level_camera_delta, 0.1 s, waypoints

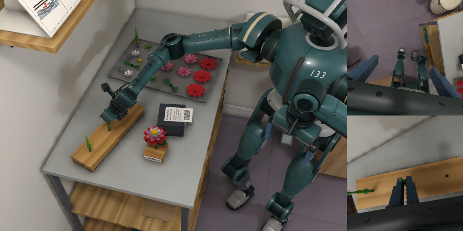R -267 1067 902, -48 83 30, 53 -1 85, 7. L 307 797 561, 0 100 0, -69 0 73, 110. Base. Camera 1197, 0 76 65, 100 0 0

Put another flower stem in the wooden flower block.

R501506499499500501493 L500500500 B500500500
